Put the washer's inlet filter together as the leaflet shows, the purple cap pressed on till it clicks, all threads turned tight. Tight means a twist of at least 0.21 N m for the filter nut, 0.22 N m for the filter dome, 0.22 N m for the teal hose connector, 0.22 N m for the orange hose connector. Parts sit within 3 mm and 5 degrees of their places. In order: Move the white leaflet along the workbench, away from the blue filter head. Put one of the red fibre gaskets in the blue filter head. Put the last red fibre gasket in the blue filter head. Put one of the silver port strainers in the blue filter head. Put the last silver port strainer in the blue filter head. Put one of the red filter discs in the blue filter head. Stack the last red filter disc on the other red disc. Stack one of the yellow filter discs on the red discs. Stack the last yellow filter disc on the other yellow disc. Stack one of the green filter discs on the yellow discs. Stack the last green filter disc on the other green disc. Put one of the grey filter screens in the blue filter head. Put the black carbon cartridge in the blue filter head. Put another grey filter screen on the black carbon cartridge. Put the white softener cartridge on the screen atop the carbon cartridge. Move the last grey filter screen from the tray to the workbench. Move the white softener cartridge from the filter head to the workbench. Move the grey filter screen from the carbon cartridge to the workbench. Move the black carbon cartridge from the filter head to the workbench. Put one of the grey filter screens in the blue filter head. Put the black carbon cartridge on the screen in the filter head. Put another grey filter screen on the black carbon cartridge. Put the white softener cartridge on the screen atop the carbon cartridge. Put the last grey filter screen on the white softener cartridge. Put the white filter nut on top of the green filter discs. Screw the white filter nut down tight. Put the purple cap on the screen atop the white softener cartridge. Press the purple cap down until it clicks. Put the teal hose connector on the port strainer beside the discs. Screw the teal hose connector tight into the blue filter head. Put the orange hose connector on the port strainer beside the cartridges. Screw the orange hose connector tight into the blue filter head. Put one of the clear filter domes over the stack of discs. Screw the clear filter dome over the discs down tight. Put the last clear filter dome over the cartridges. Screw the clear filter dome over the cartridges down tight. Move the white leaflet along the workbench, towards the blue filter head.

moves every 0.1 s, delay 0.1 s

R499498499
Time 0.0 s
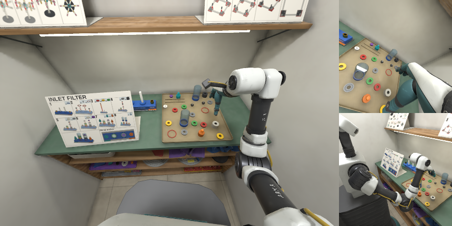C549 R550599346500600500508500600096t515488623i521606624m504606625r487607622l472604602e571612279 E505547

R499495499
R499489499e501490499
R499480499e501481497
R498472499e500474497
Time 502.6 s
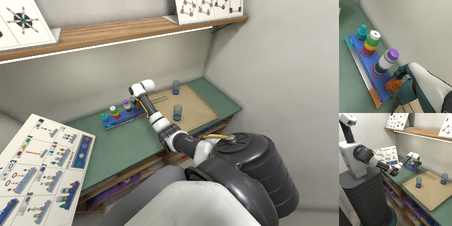C551 R442650385499600499428500569029t515525624i524569625m506568626r490540560l479540554e498617301 E462550

R499498499500557499500
R499498499501556499500
R499498499501555499500r499501499l500501498
R499498499501555499500
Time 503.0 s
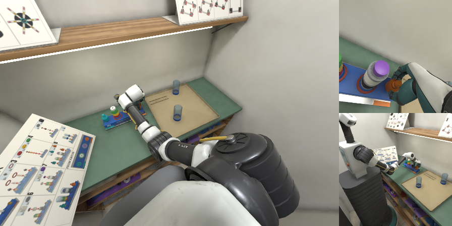C551 R442650385499600499495500600029t515525624i524569625m506568626r490541557l479540552e488615295 E462550

R499498500500552499500
R500498500500546499500r500501499l500501499
R500498500500541499500
R500497499500530499500
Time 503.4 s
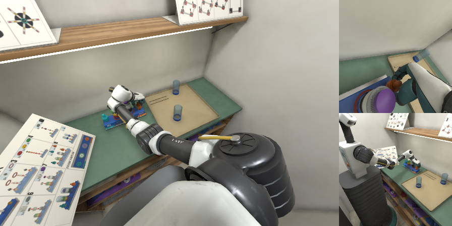C551 R442650385499600500556500583028t513525624i524568625m506568626r490542556l478542551e478602300 E462550

R500497499500515499500t504514497i499496499r500501499
hold
hold
Rt505513497
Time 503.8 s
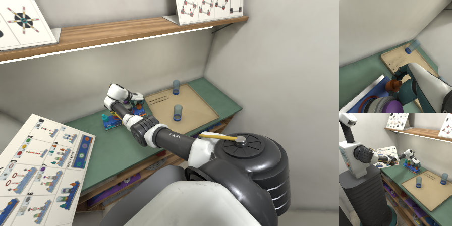C551 R442650385500600500567500575029t514525624i523568625m506568626r490543556l478542551e476598303 E462550

Rt502506499i500498500m500497499
R500498500500498500500t499500500i500501500m500501500
R500498500500495500500t499498500i500502500m500503500
R500498499500491499500t500497500i500504500m500504500
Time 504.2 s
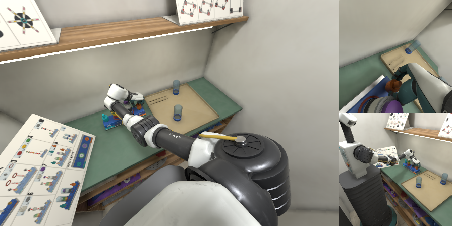C551 R442650385500600501565500576031t513523625i524569625m506569626r490543556l478542551e476598302 E462550

R500499498499479499500i500502500
R500499498499466500500
R501499498500456500500t500499500m500502500r500499502l500499501
R501498498500451500500m500501500
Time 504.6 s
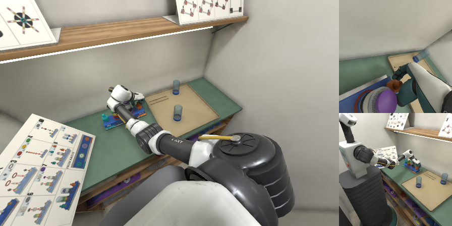C551 R442650385500600499530501595036t514521624i524572625m506573626r490542556l478542551e483609296 E462550

R501498499500446500500i500501500r500500503l500500503
R500498499500444501500t501500500r500499503l501499503
R500498499501444501500r500499507l501498506
R500498499501444501500
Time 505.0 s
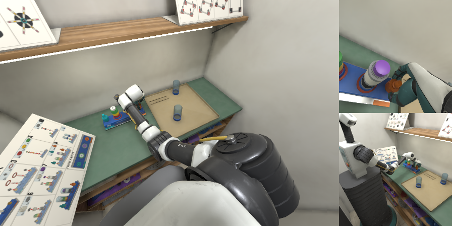C551 R442650385500600500458500591038t514520625i524572625m506573626r490541561l478540555e493617296 E462550

R499498499500445500500r500499504l500500503
R499498499500444500500r500500502l500500502
R499498499499444501500
R500498499499445501500r500500501
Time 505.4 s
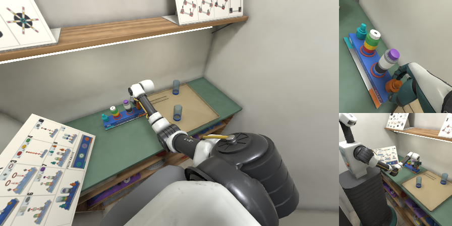C551 R442650385501600501411500546038t515520625i524572625m506573626r490540565l478539559e499615304 E462550

R500497498499453501500
R500497498499472501500
hold
R501497498
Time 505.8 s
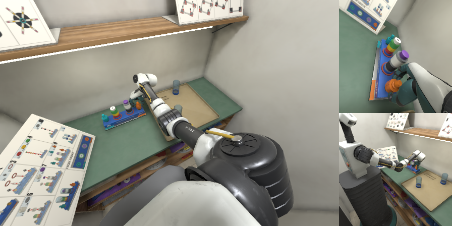C551 R442650385500600500400500496038t515520625i524572625m506573626r490540566l478539559e499604316 E462550

R501497498
hold
hold
hold
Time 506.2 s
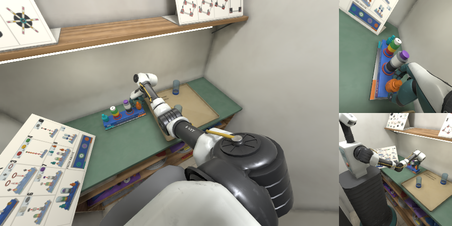C551 R442650385500600500400500496038t515520625i524572625m506573626r490540566l478539559e500604317 E462550

Rt500506500i500496500m500494500
hold
Rt500505500i500496500m500494500
Rt500501500i500499500m500498499
Rt501507498i500498499m500497498r500500499
Rt501512497i499495499m500495498r500500497l501500497
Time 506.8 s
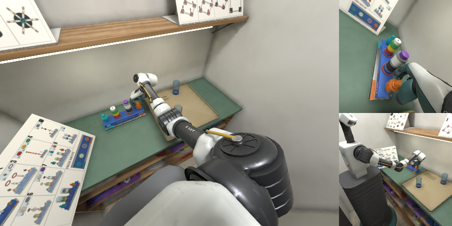C551 R442650385500600500400500496030t515524625i524570625m506569626r490540566l478539559e500603317 E462550

R500498498500507500500t501514497i499494499m500493498
R500498498500526499500t501512497r500500497
R500498498500544499500t501512497i499493498r500500497l501501498
R500498498501555500500l501501498
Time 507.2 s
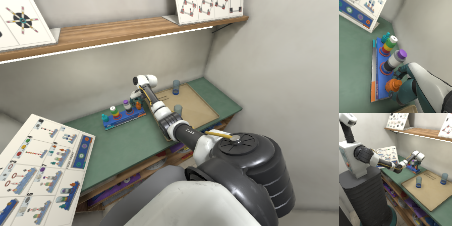C551 R442650384500600499401500517029t514526624i524570625m506569626r490540562l479539556e500607314 E462550

R500498499501558500500t502512497r500500497l500500498
R500498499501558500500i499494499l500500498
R499498499500558499500r500501497l500500498
R499498499500557499500
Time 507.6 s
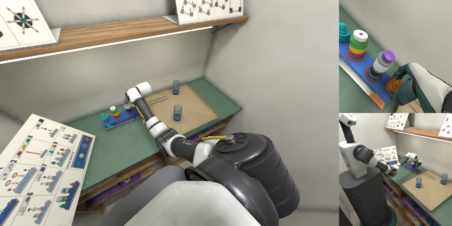C551 R442650385499600500441500581029t514525624i524569625m506568626r490540559l479540553e497617300 E462550

R499498499500555499500l500501498
R499498499501555499500t502513497r499501498
R499498499501554499500
R499498499501549499500
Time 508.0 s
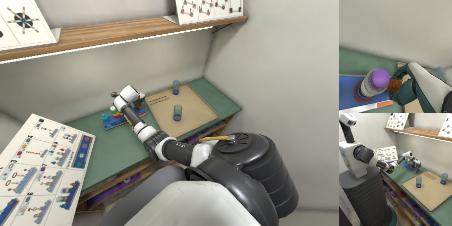C551 R442650385499600500520500598029t514525624i523569625m506568625r490542556l479541551e484612295 E462550

R499498500500544499500r500502499l500501500
R500497500499537499500
R500497499500524499500
R500497499500511499500t505514497i500496499
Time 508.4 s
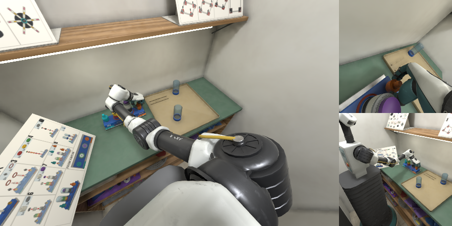C551 R442650385499600500563500578029t513525624i523568625m506568625r490543556l478542551e478601301 E462550

hold
hold
hold
R500497500500498500500t502507499i499498500m500497499
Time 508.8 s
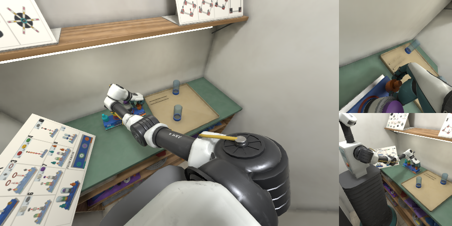C551 R442650385500600500567500574029t514525624i524568625m506568625r490543556l478542551e476597303 E462550

R500497500500497500500t499500500i499500500m500499500
R500498499500495500500t500498500i500502500m500502500
R500498499499491500500t500497500i501504500m500504500
R500499499499479499500
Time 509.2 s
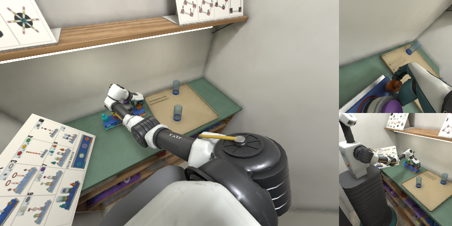C551 R442650385500600500562500579034t513522624i524571625m506570626r490543556l478542551e477600301 E462550

R500499499500467500500i500501500
R501499498500457500500
R501498498500450500500
R501498499500446500500m500501500r500499501l500500501
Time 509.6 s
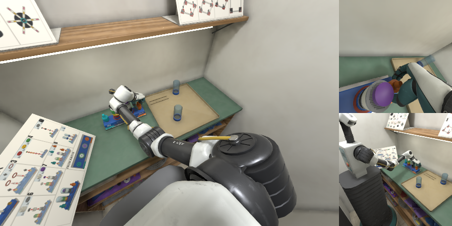C551 R442650385500600499522501598036t513521624i524572625m506572626r490543556l478542551e483609296 E462550

R500498499501445500500t501500500r500498504l501498503
R500498499501444501500i500501500r500499503l500499503
R499498498500443501500r500498506l501498505
R499498499500443500500t501500500l500499503
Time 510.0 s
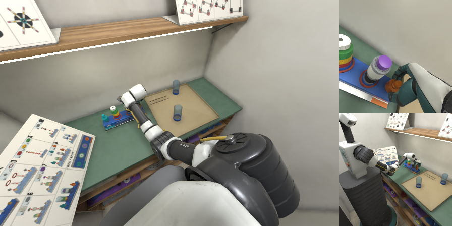C551 R442650385500600500442500581037t514521624i524573625m506573626r490541560l478540555e496618298 E462550

R499498499500444500500r500500504l500500503
R500498499499444501500r500500502l500500502
R500498498499445501500r500500502l501499502
R500496499499453501500r500500502l501500501
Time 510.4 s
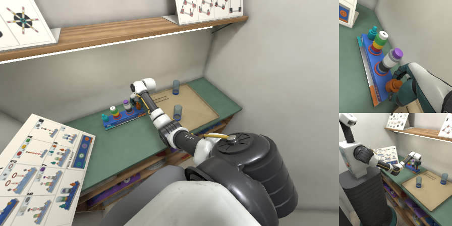C551 R442651385501600501404501529037t515521624i524573625m506573626r490541564l478540558e500613308 E462550

R500497498499472501500r500500502l500500501
Rl500500501
R501498497
hold
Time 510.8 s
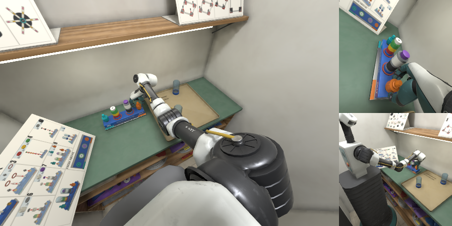C551 R442650384500600500400500495037t515521624i524573625m506573626r490540566l479539560e500604317 E462550

Rt500504500i500497500m500496500
Rt500505500i500495500m500494500
Rt500505500m500494500
Rt500505500i500501500m500499499
